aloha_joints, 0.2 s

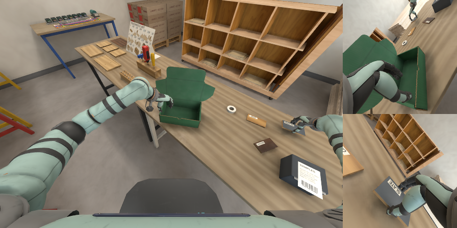R joints 16 61 1 51 73 -52 12, 442 -700 49, 3 -2 -100, 88 -47 3, 52, tips 12 8 105, 17 73 106, 4 73 105. L joints 52 33 -44 95 83 -76 19, 500 28 147, 3 -4 -100, -51 86 -5, 44, tips 12 -11 105, 17 -67 105, 4 -68 105. Torso joints 335. Base. Head 0 49. Camera 94 -3 609, 62 0 -78, 0 -100 0
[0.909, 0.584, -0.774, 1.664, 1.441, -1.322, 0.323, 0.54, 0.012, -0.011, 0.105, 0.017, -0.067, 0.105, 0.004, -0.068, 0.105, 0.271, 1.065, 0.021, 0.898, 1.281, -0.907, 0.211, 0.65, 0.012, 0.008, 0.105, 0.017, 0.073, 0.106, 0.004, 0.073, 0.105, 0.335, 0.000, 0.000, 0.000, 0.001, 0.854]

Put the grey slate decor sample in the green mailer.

[0.910, 0.582, -0.774, 1.657, 1.442, -1.320, 0.318, 0.54, 0.012, -0.011, 0.105, 0.017, -0.067, 0.105, 0.004, -0.068, 0.106, 0.120, 1.136, 0.072, 1.115, 1.301, -0.970, 0.371, 0.46, 0.015, 0.038, 0.100, 0.017, 0.052, 0.104, 0.004, 0.064, 0.104, 0.335, 0.000, 0.000, 0.000, 0.002, 0.854]
